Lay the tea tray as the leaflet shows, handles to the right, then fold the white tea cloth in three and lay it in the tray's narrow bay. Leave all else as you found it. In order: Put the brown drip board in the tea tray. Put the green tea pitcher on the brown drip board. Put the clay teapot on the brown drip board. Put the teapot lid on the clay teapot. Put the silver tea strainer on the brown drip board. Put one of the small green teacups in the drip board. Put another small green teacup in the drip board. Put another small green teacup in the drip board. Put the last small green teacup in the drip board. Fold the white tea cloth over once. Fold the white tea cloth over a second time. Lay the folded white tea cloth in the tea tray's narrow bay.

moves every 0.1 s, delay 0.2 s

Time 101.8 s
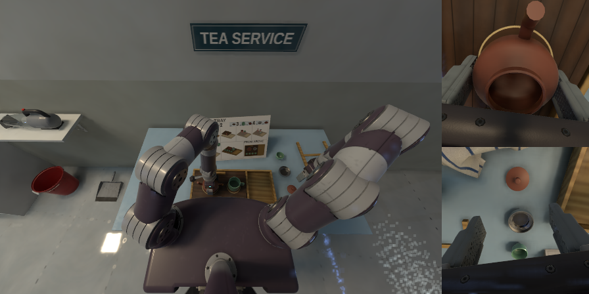C558 R606682316500600500404500472083e584562296 L482716318500600500502500600094e482589318 E500557

R511525486500486500500 L497462499500499500500
R509536488500481499493e510515502 L493458499500497500500e489459490
R505543493500479499500e507518502 L478461499500491500500e478462495
R501545498500480500496e505522503 L461469498499485500500e466469502
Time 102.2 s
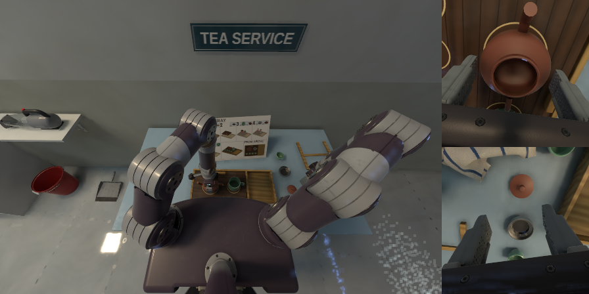C558 R610688313499600500408499461067e589567295 L482706319500600500502500600094e480579314 E500557

R499538499500484500500 L447480498499480500500e456480506
R499526500501489499500 L441488498500477500500e449488506
R499513499501494499500 L439491498500475501500
L439491497500475501500
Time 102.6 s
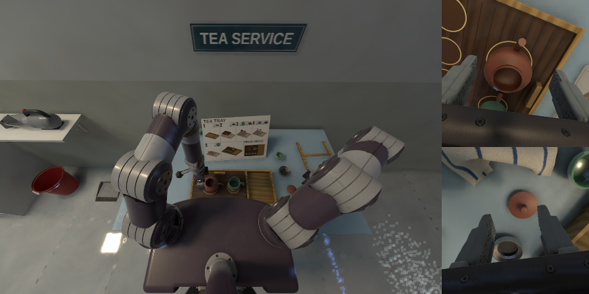C558 R611706311499600499423499436056e594583298 L467693318501600500482500598094e465566315 E500557

L439491497500475501500
L439492498500475501500
L439492499499475501500
L439492499500475500500
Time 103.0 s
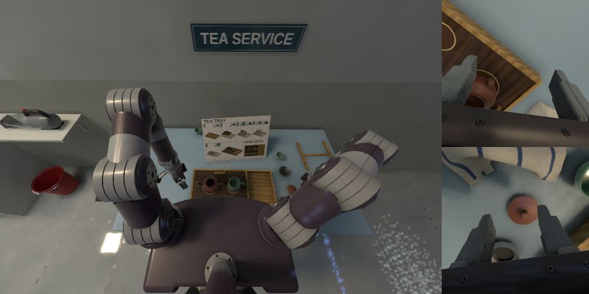C558 R612710311499600500426500432056e595586298 L441689318501600500448500585094e441562313 E500557

L440491498500475500500
R499499499e507497507 L439491497500475500500e478498488
L438492497500476501500e469501479
L439492497500477501500e472503481
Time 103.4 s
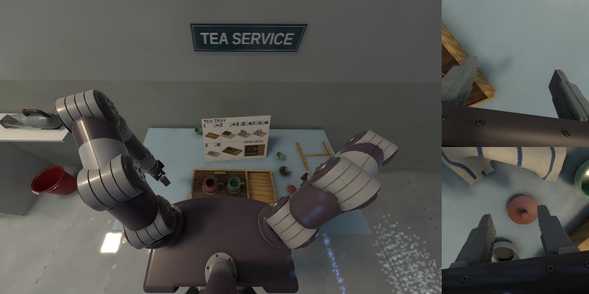C558 R612710311500600500426500432056e595586298 L415686318501600500420501561094e422560306 E500557

L450493497500480501500e478503487
L463495498499485501500e485502492
L480497498499492501500e492502497
L493499499e498500499
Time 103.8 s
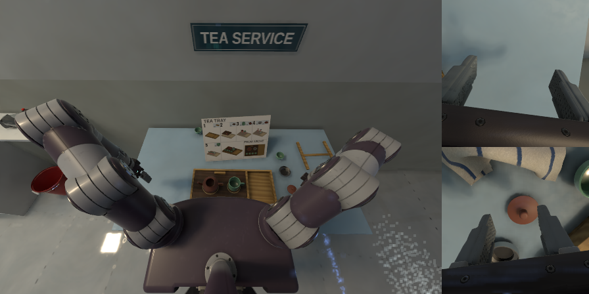C558 R611709311500600500426500432056e597585300 L391682318501600501405501531094e410561298 E500557

Le500499500
hold
hold
hold
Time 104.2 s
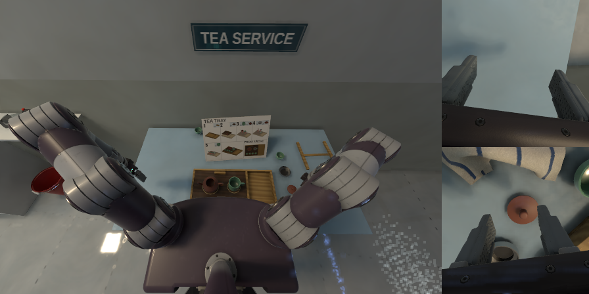C558 R611710311500600500426500432056e597585300 L386682317500600500403500525094e408561297 E500557

hold
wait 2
R495508501
R491517503
R489523504 L500500499
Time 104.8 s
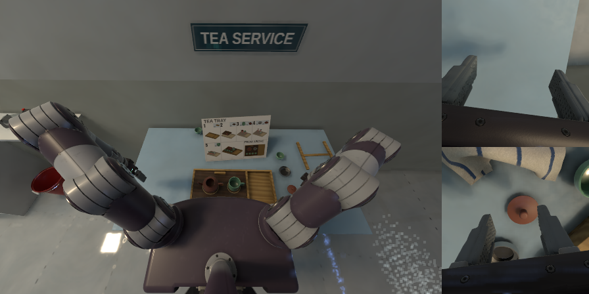C558 R611710311500600500426500432056e597585300 L386682317500600500403500525094e408561297 E500557

R489526504
R491525504
R495520503
R498511501
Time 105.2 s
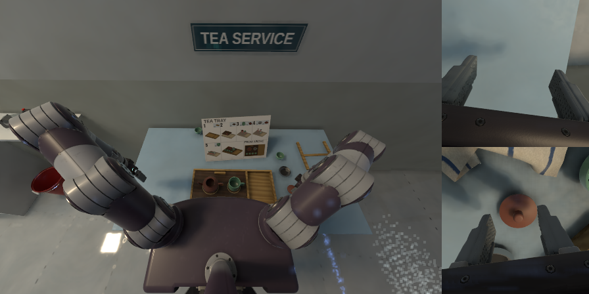C558 R607719313500600500426500432056e597593304 L386682317500600500403500525094e408561297 E500557

hold
hold
hold
hold
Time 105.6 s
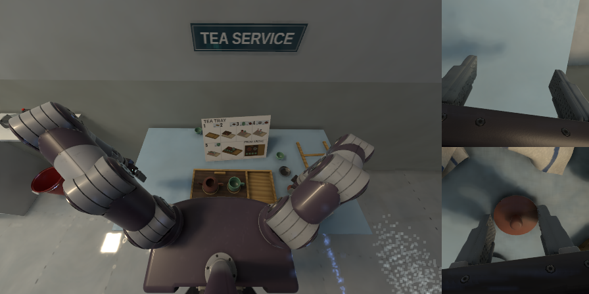C558 R606725314500600500426500432056e596599305 L386682317500600500403500525094e408561297 E500557

R500499499500500500460
R500499499500500500460
R500499499500500500466
R499501499
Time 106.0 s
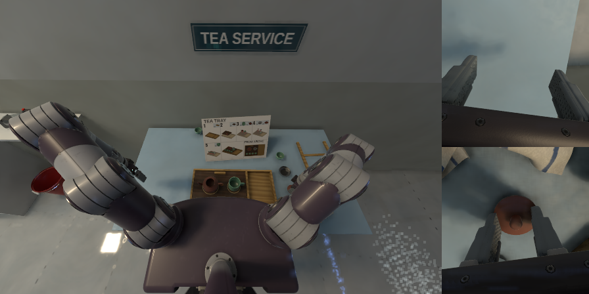C558 R606725314500600500426500432027e597599305 L386682317500600500403500525094e408561297 E500557

hold
hold
R500489499
R499476499
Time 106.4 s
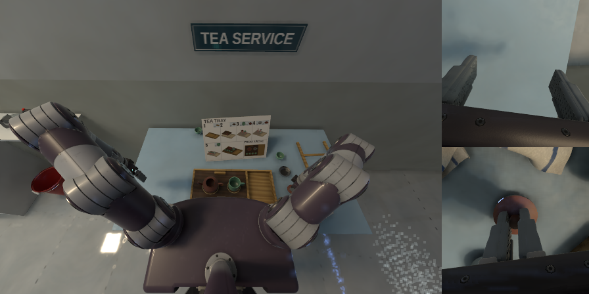C558 R606725314500600500426500432014e597599306 L386682317500600500403500525094e408561298 E500557

R496465500500498500500
R490461501500496500500
R475466504500490500500
R458475508500483501500
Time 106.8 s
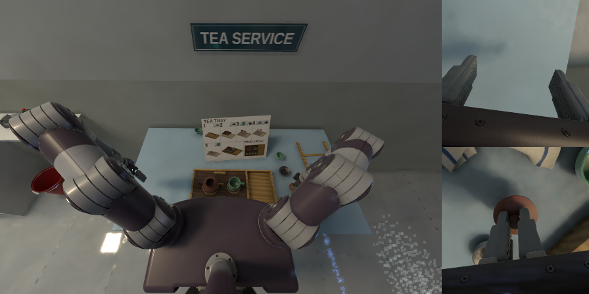C558 R605714314500600500428500431014e594590304 L386682317500600500403500525094e407561297 E500557

R448484511500480501500
R444489511499478501500
R444490511500477501500
R445489511500478500500
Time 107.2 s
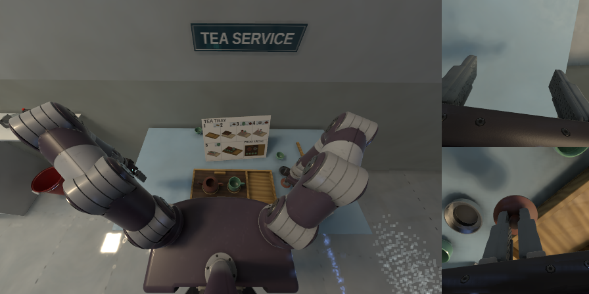C558 R587704318500600500446500416014e583579308 L386682317500600500403500525094e408561297 E500557

R444489511500478501500e449491500 Le499500500
R444489511500477501500
R444488507500477501500
R443488502500477501500
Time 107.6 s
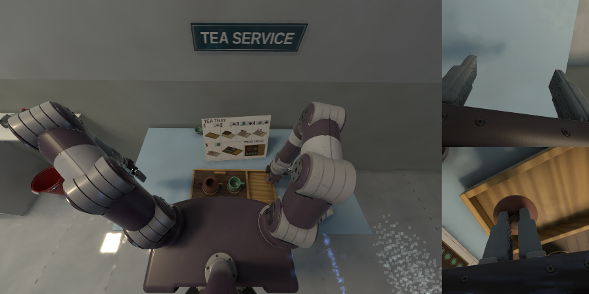C558 R563700322500600500477500403014e563574314 L386682317500600500403500525094e408561297 E500557

R443489496500477501500
R444488490500477500500
R445488485500477500500
R446489484499477501500
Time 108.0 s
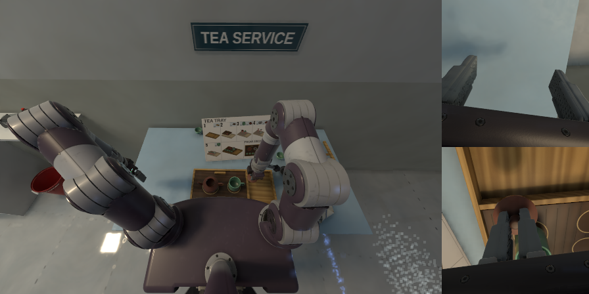C558 R539696321500600500510500401014e542570313 L386681317500600500403500525094e408561297 E500557

R445488484499477501500
R445488483500477501500
R446488482500478500500
R448489483500479500500
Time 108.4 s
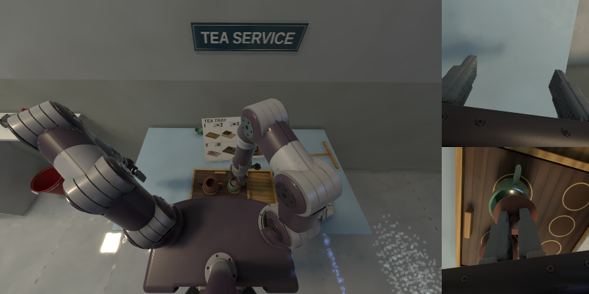C558 R516692314500600500543500410014e523566307 L387682317500600500403500525094e408561297 E500557

R457491486500483501500
R470494488499487501500
R484496493
R494498497500498501500
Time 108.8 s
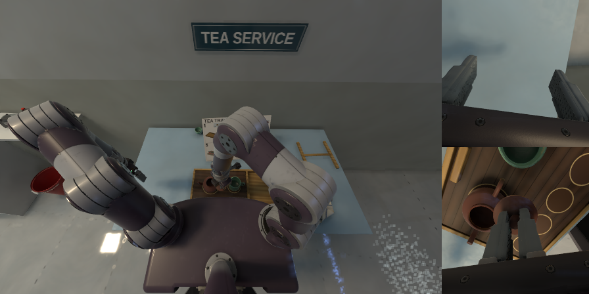C558 R495688308501600500568500426014e508563295 L387682317500600500403500525094e409561298 E500557

hold
hold
hold
hold
